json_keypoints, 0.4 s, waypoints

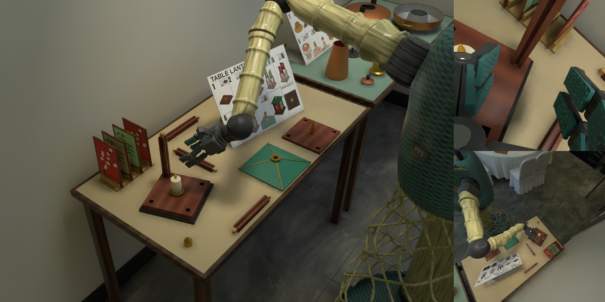R 650 -556 151, 61 -48 -63, -53 -84 12, 70. Base. Camera 1037 709 1222, -30 -72 -63, -92 39 -1
{"arm": {"points": [576.9, -499.2, 226.6, 674.4, -518.7, 145.7, 626.5, -594.2, 156.3]}, "base": [0.0, 0.0, 0.000]}

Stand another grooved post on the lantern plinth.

{"arm": {"points": [524.7, -503.0, 229.3, 609.0, -505.8, 132.8, 600.1, -587.6, 169.4]}, "base": [0.3, 0.0, 0.000]}
